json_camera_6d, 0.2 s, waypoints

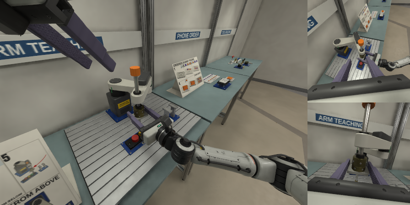R -76 40 513, -64 -42 65, 77 -36 53, 70. L -131 -91 260, 21 26 94, 95 18 -27, 59. Base. Camera 504, 0 -83 -56
{"right": {"position": [-0.076, 0.040, 0.513], "rotation": [-0.010, -0.835, -0.550, 0.770, -0.357, 0.528], "gripper": 0.070}, "left": {"position": [-0.131, -0.091, 0.260], "rotation": [0.238, -0.948, 0.211, 0.947, 0.179, -0.266], "gripper": 0.059}, "base": [0.000, 0.000, 0.000]}

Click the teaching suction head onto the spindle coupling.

{"right": {"position": [-0.098, 0.047, 0.499], "rotation": [-0.010, -0.832, -0.554, 0.763, -0.365, 0.534], "gripper": 0.060}, "left": {"position": [-0.132, -0.091, 0.259], "rotation": [0.238, -0.948, 0.210, 0.947, 0.178, -0.267], "gripper": 0.059}, "base": [0.000, 0.000, 0.000]}
